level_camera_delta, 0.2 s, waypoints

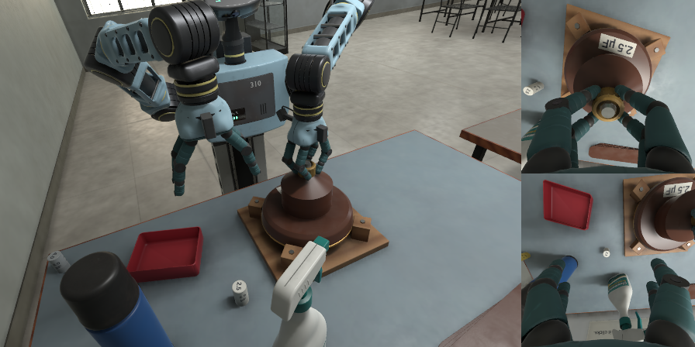R -102 281 405, 0 100 0, 94 0 33, 112, tips 19 -66 131, 19 66 131, -19 66 131, -19 -66 131. L 74 391 550, 0 100 1, 79 0 62, 17, tips 20 16 130, 19 -17 131, -19 -16 130, -19 16 130. Base. Camera 1459, -5 58 81, 100 9 0

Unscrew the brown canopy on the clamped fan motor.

R500500500500500500500 L499499501500500500485t499484493i501526487m501522489r501476488 B500500500
